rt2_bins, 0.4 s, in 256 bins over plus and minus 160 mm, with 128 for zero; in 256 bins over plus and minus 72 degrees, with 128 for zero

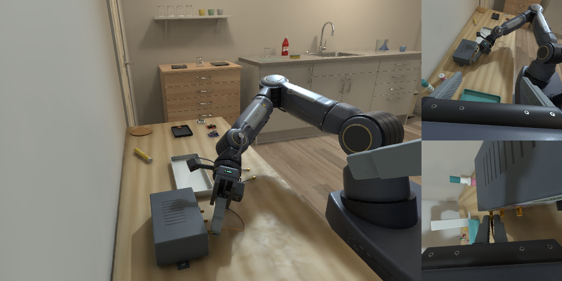R 475 -160 46, 46 76 -45, -2 -50 -86, 7. L 376 111 332, 2 -83 -56, -99 -8 8, 110. Camera 606 258 431, -27 -88 -39, -95 30 -3

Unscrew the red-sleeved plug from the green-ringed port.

0 128 129 128 87 131 128 254 128 128 128 128 128 128 0
